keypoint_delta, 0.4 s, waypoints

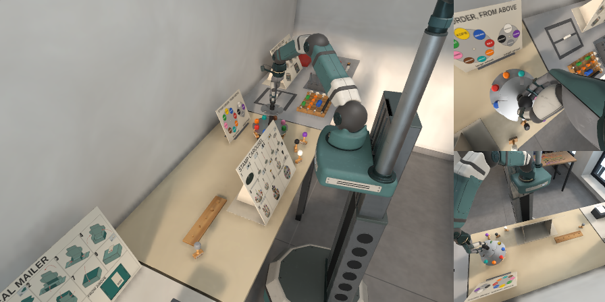R 255 884 1609, -8 80 -60, 10 60 79, 25, tips 16 25 124, 24 65 125, 6 66 125. Base. Camera 1139, 0 61 79, 100 -1 0

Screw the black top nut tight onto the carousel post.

R557501459374509599408491550t500508498i499494498m501494498
